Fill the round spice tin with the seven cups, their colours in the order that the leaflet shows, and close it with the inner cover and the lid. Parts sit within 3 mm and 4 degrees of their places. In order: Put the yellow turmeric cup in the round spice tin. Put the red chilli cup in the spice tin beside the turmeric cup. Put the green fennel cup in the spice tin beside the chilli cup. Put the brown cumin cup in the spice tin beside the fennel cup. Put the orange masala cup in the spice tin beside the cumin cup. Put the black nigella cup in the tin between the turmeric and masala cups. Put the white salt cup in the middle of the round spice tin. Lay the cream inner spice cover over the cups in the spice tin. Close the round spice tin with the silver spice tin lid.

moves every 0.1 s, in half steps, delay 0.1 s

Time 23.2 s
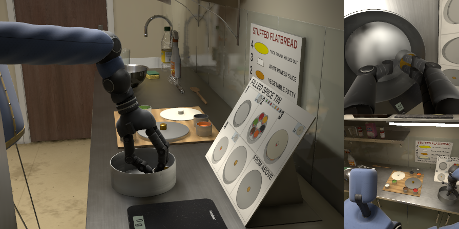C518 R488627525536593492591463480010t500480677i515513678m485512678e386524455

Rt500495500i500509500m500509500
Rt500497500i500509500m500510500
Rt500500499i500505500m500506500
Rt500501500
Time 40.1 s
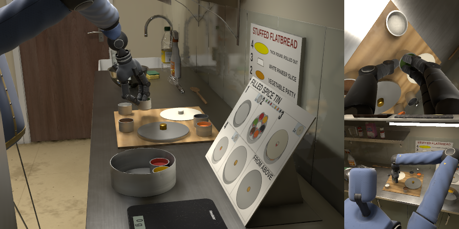C518 R468612667526593526565463567005t500483676i515511678m485511678e434501541

R505452414500484500500e465490398
R508476398500482500500e466506390
R508490396498482501500e465516388
R507496397498482501500e463520392
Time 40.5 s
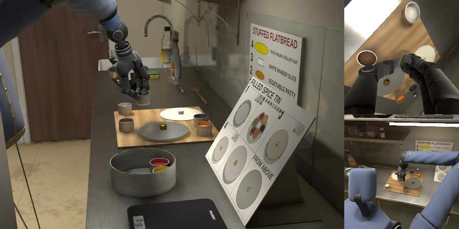C518 R470606645522593530555463575005t500483676i515511678m485511678e426500517

R505498398498480501500e458520396
R505498398500480500500e455522398
R506498395500482500500e450524402
R506496395498482501500e449524410
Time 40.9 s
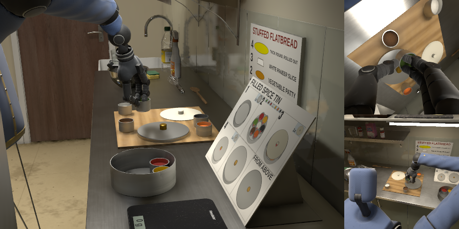C518 R471606621518593533544463582005t500483676i515511678m485511678e415505494

R507496397498482501500e447522417
R508498398498482501500e446520423
R507498397498480501500e445520428
R505498398498480501500e445518434
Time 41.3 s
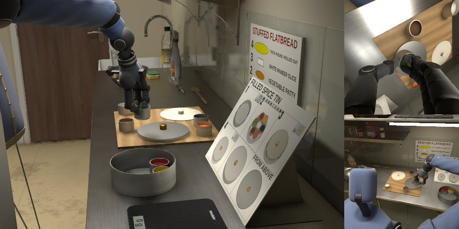C518 R473606597512593535531463588005t500483676i515511678m485511678e403509476

R506498395498482501500e447518440
R507496397497482500500e449516446
R507496397497482500500e452514454
R507496397498482501500e454512460
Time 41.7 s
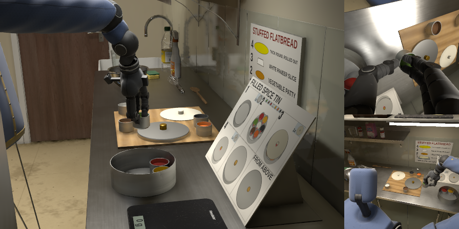C518 R474606573507593536518463591005t500483676i515511678m485511678e391512464

R507498397498482501500e455508464
R508496398499482498500e461506472
R508498401497482500500e469508476
R505504408498482501500e477506483
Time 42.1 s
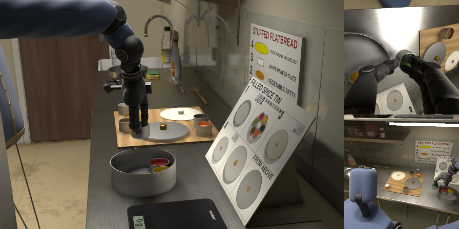C518 R476606549502593537504463593005t500483676i515511678m485511678e382514457

R504510426498486501500e484504489
R504516452497492500500t500512495i500492497
R502514476497496500500
R500506493
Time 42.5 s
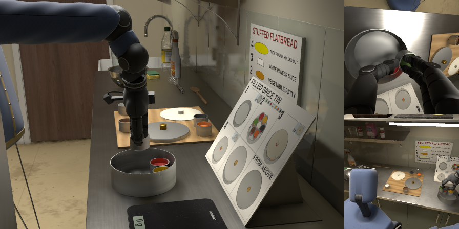C518 R477610537499593537497463593005t500483676i515511678m485511678e379516455

hold
hold
hold
hold
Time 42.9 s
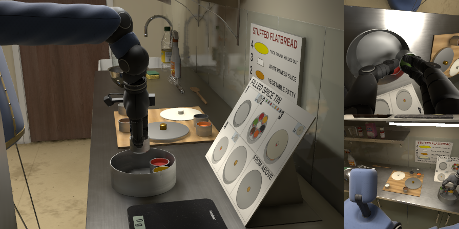C518 R477610537499593537497463593005t500483676i515511678m485511678e379515455

R500500503497500500500
R500504503496500501500
R500510503
R500520503
R498528501
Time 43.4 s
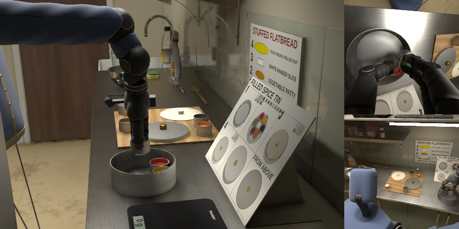C518 R477612537499594535497465594005t500483676i515511678m485511678e381516455

R498534501
R498538504e508516497
R498536504
R497530502
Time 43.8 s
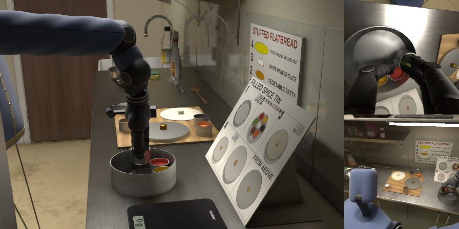C518 R477621537498594535497465594005t500483676i515511678m485511678e382519455

R498528501
R498520501
R498512501
R497506502
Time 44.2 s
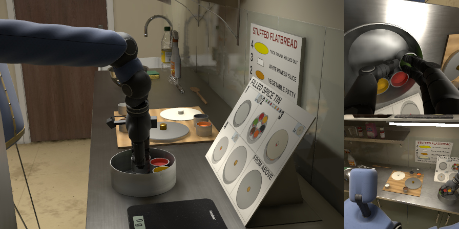C518 R477627537499594535497465594005t500483676i515511678m485511678e383522454

R498502504
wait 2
Rt500509496i500494498m500493497
Rt500503499i500498499m500498499
Rt500499500i500501500m500501500
Rt500498500i500502500m500502500
Rt500497500i500504500m500503500
Rt500496500i500505500m500505500
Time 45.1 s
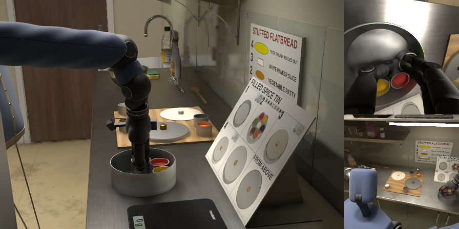C518 R477628537499594535497465594009t500481677i515512678m485513678e383523454

Rt500494500i500510500m500509500
Rt500497500i500510500m500510500
Rt500501500i500506500m500505500
Rt500502500i500501500m500501500
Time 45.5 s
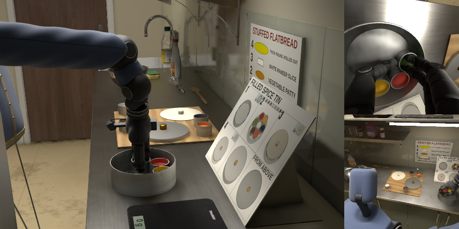C518 R477628537499594535497465594023t500476677i515522678m485522678e384523454

R498494501
R498478501i500498500
R498458504
R494434512500502500500e488474504
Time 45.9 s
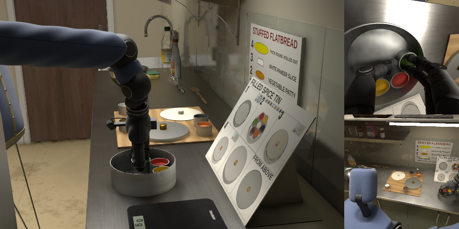C518 R477625537499594535497465594021t500478677i515521678m485521678e383521454

R491420524500506497500e481470502
R482436556500514490500e477486493
R475464587501524484500e482502489
R471484600502528483500e490510490
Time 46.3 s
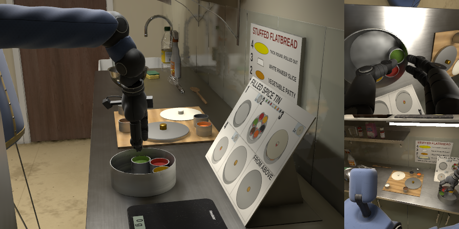C518 R475611546507593535504465594021t500478677i515521678m485521678e378517454

R470494603505528484500e500508497
R470498606506528485500
R470498606509528488500
R470500606510526493500e534498522
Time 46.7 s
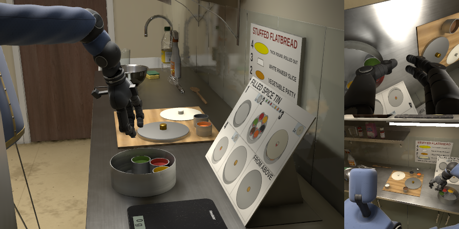C518 R469610568525591534520461590021t500478677i515521678m485521678e382516456

R472500605510526497500e544492532
R472500605510524500500e551484544
R472500605510522503500e558476556
R470498606509524508500e565472569
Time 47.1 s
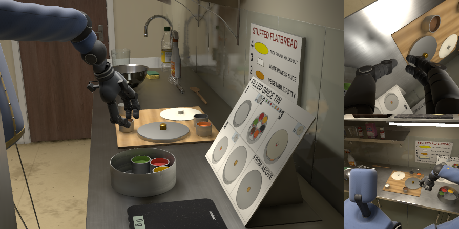C518 R464610591533588534536455582021t500478677i515521678m485521678e394510468

R470498603505524514500e567468582
R470500603501522514500e569466593
R472504602501522514500e568468602
R476518594498520514500e566476600
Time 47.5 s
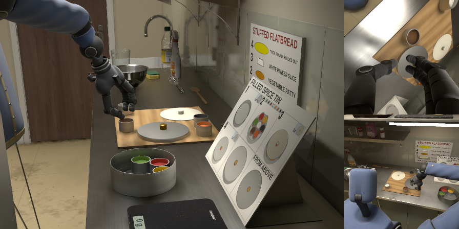C518 R457610614530590530555457572021t500478677i515521678m485521678e410501490

R478532577497518512500e560492592
R486536548499512508500e542510556
R493532518
R497518502
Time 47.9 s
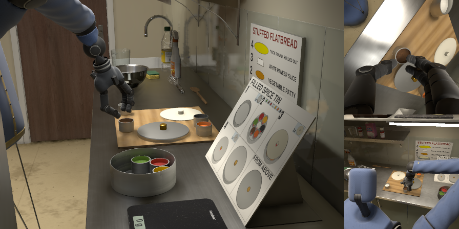C518 R454618628526593526566464565021t500478677i515521678m485521678e420501505

R497506500
hold
hold
R498508507
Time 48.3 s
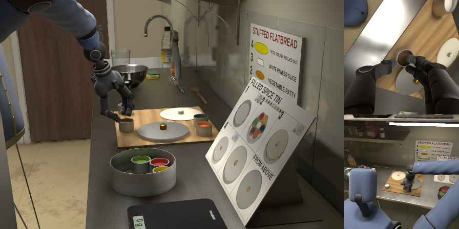C518 R454620627526593526566463566021t500478677i515521678m485521678e420502505

R495520506
R496524505
R498522504
R497516502
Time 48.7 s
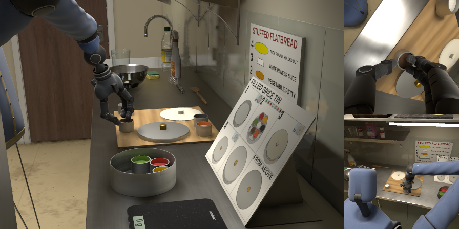C518 R453624628526593526566463566021t500478677i515521678m485521678e423505506

R497510502
hold
hold
hold
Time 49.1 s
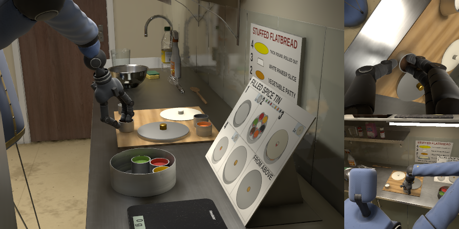C518 R453626628526593526566463566021t500478677i515521678m485521678e424506506

Rt500505500i500496500m500496500
hold
Rt500505500i500496500m500496500
Rt500505500i500496500m500496500
Rt500502500i500496500m500496500
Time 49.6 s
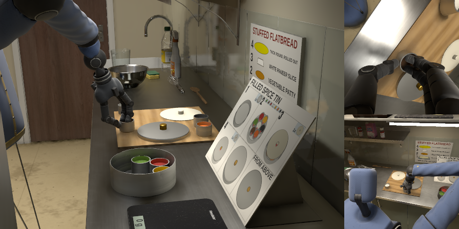C518 R453626628526593526566463566011t500483677i515517678m485517678e424506506

Rt500499500i500495500m500496500
Ri500495500m500495500
Ri500494499m500495500
Ri500494500m500495500
Ri500494500m500494500
R498502501498500501500i500494499m500494499
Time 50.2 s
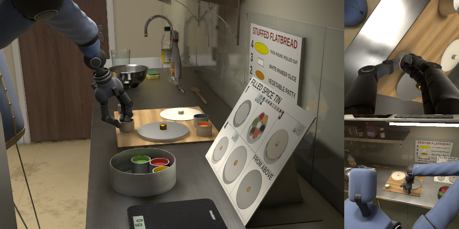C518 R453626628526593526566463565009t500481677i515513679m485512679e424506506

Rt500506498i500496498m500496498
Rt500511496i500493497m500494497
Rt500514495i500491496m500492496
R497494502t500513495m500491496
R497480502i500490496e490486497
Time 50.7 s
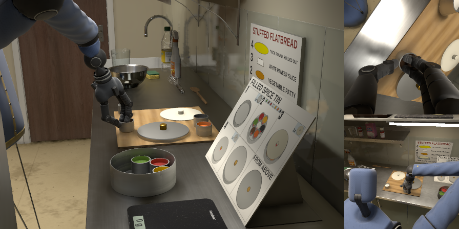C518 R453626628526593526566463566006t500483677i515512678m485511678e424506506

R499454498500498500500m500491496e476472488
R500426493500494500500e461466472
R503420468500482500500e446478443
R509432436500464500500
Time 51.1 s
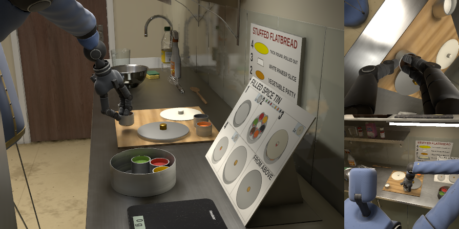C518 R454614626525593527563463568005t500483677i515511678m485511678e415498500

R515452411500452500500
R520476397498446501500e433536393
R521492396498442501500e438534409
R522496397498440501500e446532426
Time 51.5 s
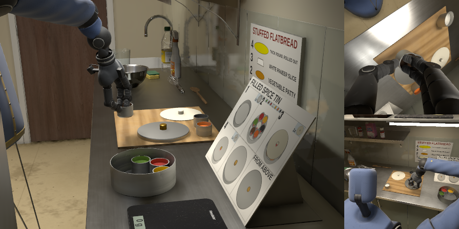C518 R457606606514593534534463587005t500483677i515511678m485511678e400505477

R520496397498440501500e454524442
R518498395498442501500e460510460
R520498394498442501500e470498477
R521498396498442501500e482490493
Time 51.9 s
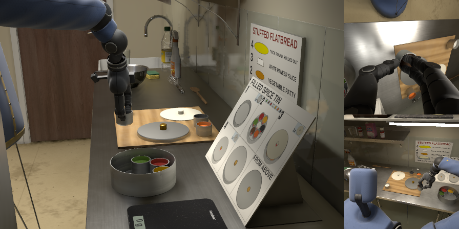C518 R461606582497593537492463592005t500483677i515511678m485511678e391507467

R521498399498442501500e490478507
R519498400497442500500e503468523
R519498403497444500500e508458534
R519498403497444500500e515452546
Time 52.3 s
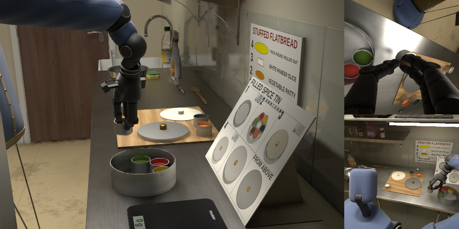C518 R466606558482593533452462579005t500483677i515511678m485511678e389501470

R519500403496444501500e522448559
R517504407496446501500e530450565
R515510421494454499500e529460561
R510516444494468499500e527478545
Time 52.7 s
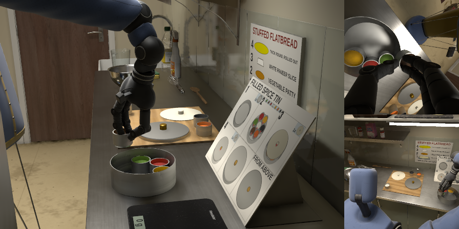C518 R470607537470593523424462553005t500483677i515511678m485511678e393491481

R504516469496482501500e522492529
R502508489497492500500
hold
R497498502
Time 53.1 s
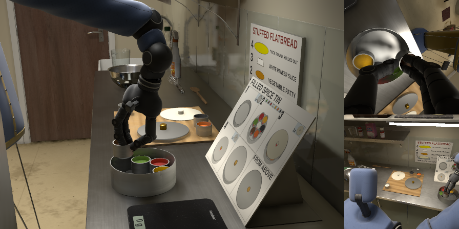C518 R471610530468593519418463544005t500483677i515511678m485511678e395490484

R497498502497500500500
hold
R500500503497500500500
R500506503
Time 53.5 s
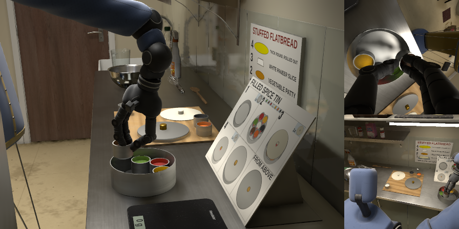C518 R471610530468593517418464544005t500483677i515511678m485511678e395490485

R497514502
R498522501
R498530501e518538481
R500536503e519552473
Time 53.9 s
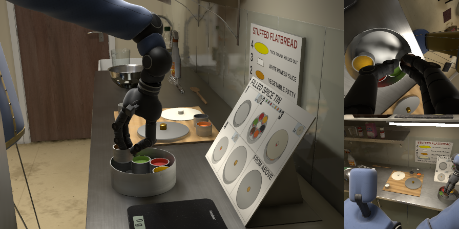C518 R471615530468593516418464544005t500483677i515511678m485511678e397494482

R498538501
R497534502
R498528504
R498524504
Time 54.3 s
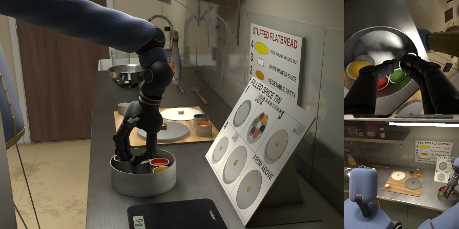C518 R471623530468593517418464545005t500483677i515511678m485511678e400501479

R498518501
R498512501
R497506502
hold
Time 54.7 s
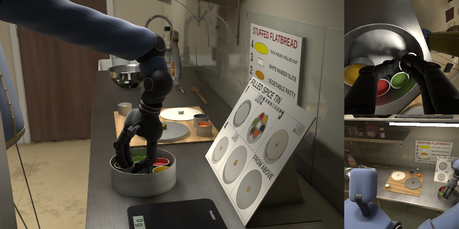C518 R471628530468593517418464545005t500483677i515511678m485511678e401503478

hold
R497500502t500507497i500494497m500495498
Rt500501500i500499500m500499500
Rt500499500i500501500m500501500
Rt500498500i500503500m500503500
Rt500497500i500504500m500504500
Rt500494500i500509500m500509500
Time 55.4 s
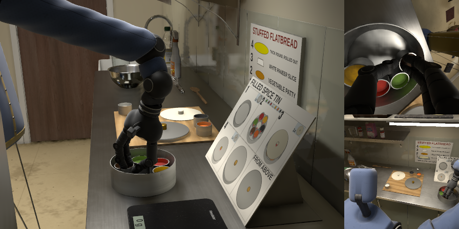C518 R471628530468593517418464545010t500480677i515513678m485513678e401503478

Ri500510500m500510500
Rt500499499i500509500m500510500
R500496503i500503500m500503500
Ri500499500
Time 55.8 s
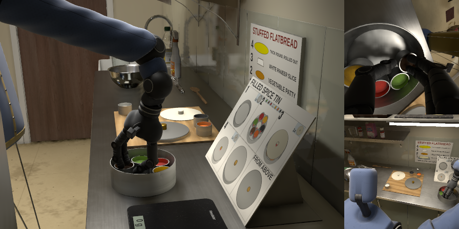C518 R471628530468593517418464545024t500477676i515523678m485523678e401503478

R498490501t500501500m500498500
R497474502
R499452506
R503430510499504498500e488468514
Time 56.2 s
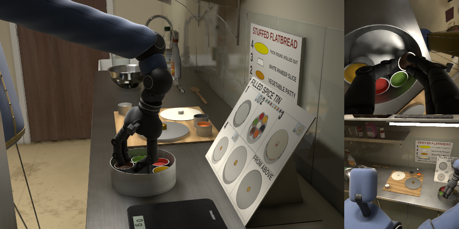C518 R471623530468593517418464545021t500478676i515521678m485521678e399501479

R514424525498514494500e483472508
R530444553499530488500e489500488
R545468572501544484500e496526475
R553486580503550485500
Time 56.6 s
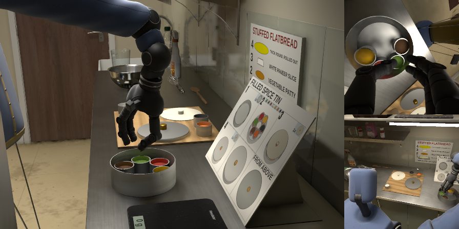C518 R478611540480596521427471562021t500478676i515521678m485521678e396499477

R554494584506552485500
R553498586509552486500
R551498587512552486500e510548477
R553498586513552487500e517544487
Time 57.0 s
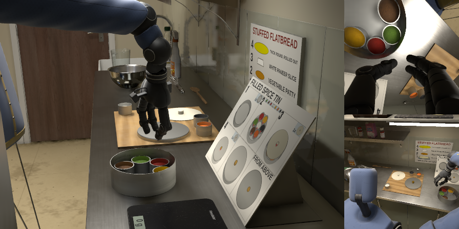C518 R491610559499595530454473584021t500478676i515521678m485521678e399508473

R553498586514550492500e526544495
R553500586515550496500e535542506
R554500587514550499500e541538517
R554498587514548502500e547532529
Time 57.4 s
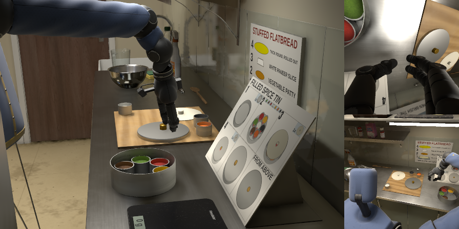C518 R503610578514592536488465593021t500478676i515521678m485521678e407514477

R554498587512548506500e554526542
R554498590509548508500e560522555
R554500590507548510500e562518568
R554504590505546514500e566516580
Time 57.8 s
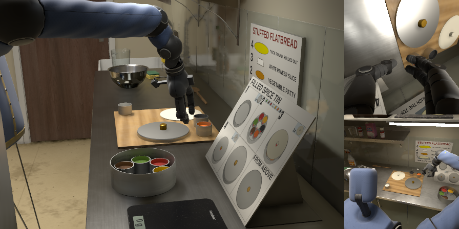C518 R516610597521591536525460588021t500478676i515521678m485521678e420518490

R553508586503544513500e565514589
R545526576500540513500e560520585
R533534560500532510500e549528568
R516536531e529526535
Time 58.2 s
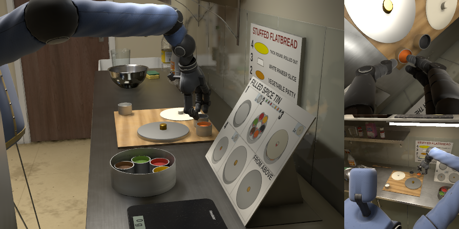C518 R526615613520593530553464576021t500478676i515521678m485521678e433521508

R504530509499506498500
R498514501
R497502502500500500500
hold
